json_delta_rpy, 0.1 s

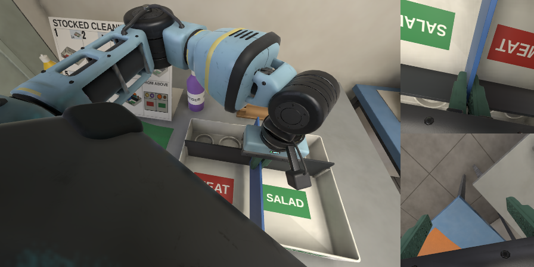R 407 -433 1086, 0 0 -100, 0 100 0, 110. L 395 45 915, -1 1 -100, -50 87 1, 5. Base. Head 40 54. Camera 178 47 1278, 44 38 -81, 65 -76 0

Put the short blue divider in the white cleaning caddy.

{"left": {"position": {"x": 0.0, "y": 0.0, "z": -3.9}, "grip": 0.00}}
